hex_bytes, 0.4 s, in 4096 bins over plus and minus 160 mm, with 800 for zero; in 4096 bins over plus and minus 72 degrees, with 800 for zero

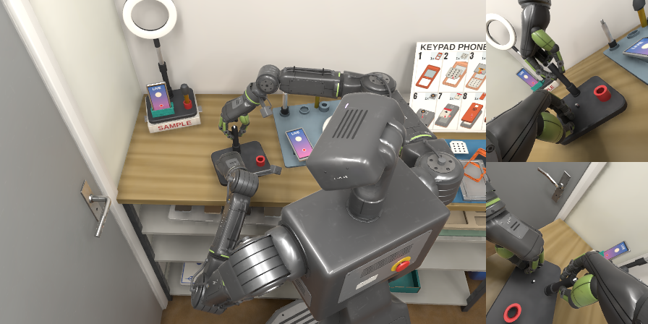R -74 1039 941, 0 100 0, -100 0 -9, 11, tips 15 35 123, 24 60 125, 6 63 125, -10 40 64, -21 39 57. L -83 1116 846, -10 96 28, 31 30 -90, 2, tips 15 -40 123, 24 -56 125, 6 -56 125, -10 -40 66, -22 -39 60. Base. Camera 1148, -4 78 62, 100 5 0

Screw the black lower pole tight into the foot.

81581B7F3800801BB2FFF8008008008008008008008008008017FF7CC80080D7E47FC800801800800800CBD800800800800800800800800800800800800800800800800800800
